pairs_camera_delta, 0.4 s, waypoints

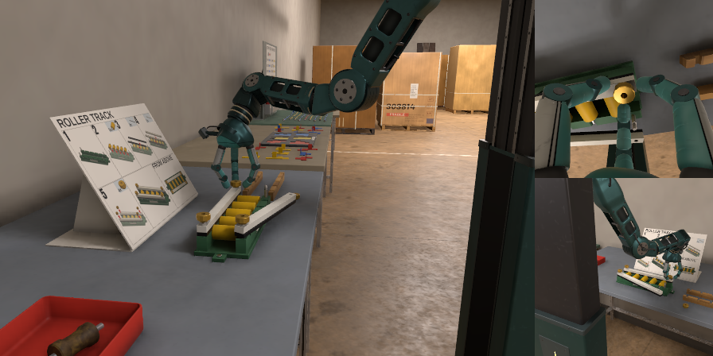R -80 8 1125, 0 97 24, 79 -14 59, 37, tips 0 -28 152, 23 13 152, -23 13 152. Base. Camera 349, 0 -97 -23

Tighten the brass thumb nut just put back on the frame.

position x=+0 y=+0 z=+0 rotation rx=+0.2 ry=-49.4 rz=-11.7 grip=+1 thumb thumb_x=+0 thumb_y=+0 thumb_z=+0 index index_x=+1 index_y=+1 index_z=+0 middle middle_x=-1 middle_y=+1 middle_z=+0 | base forward=+0 left=+0 turn_left=+0.0
